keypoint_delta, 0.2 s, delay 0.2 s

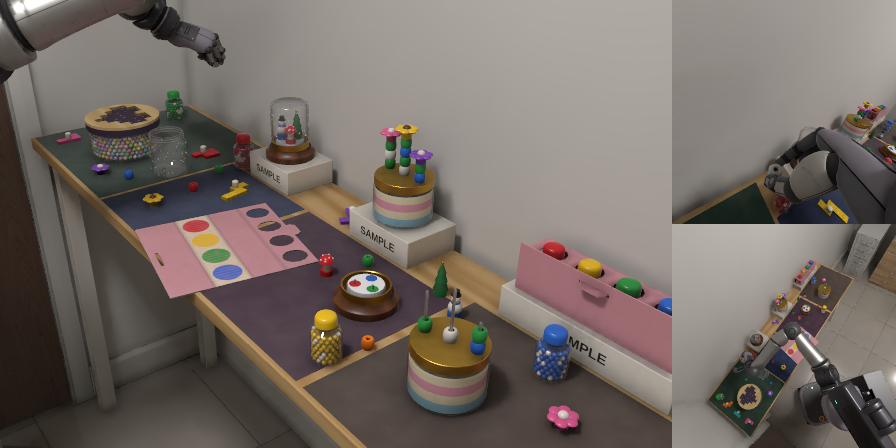R -245 390 1443, 22 79 57, 94 0 -35, 5, tips 13 27 104, 13 51 105, 6 38 52, -9 36 47. Base. Camera 609, 0 47 88, 100 -1 0

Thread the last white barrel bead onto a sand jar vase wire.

R500500500506501498496501502t501514495i502487495m500500500r500500500 B503491415
